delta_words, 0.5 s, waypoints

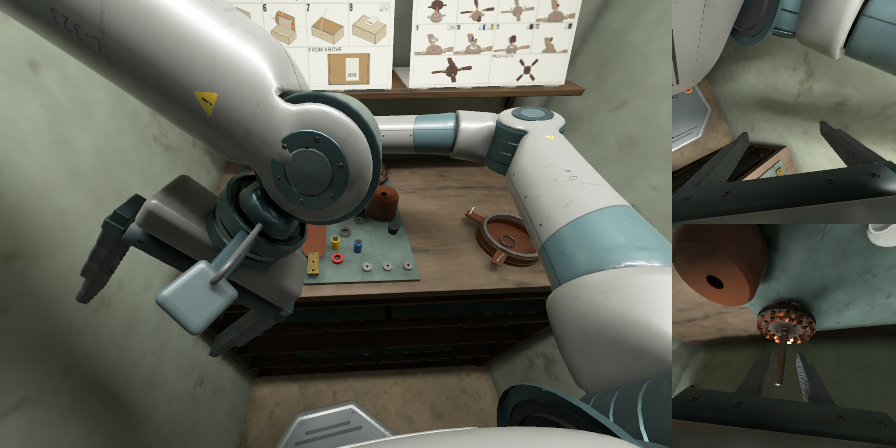R 95 419 691, 34 62 71, -90 1 43, 46. L -188 265 108, -70 70 -12, -71 -68 16, 128. Base. Camera 555, 0 73 68, 100 0 0

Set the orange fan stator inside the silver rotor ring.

R right 22 down 24 away 41 tipaway 0 L right 0 B500500500
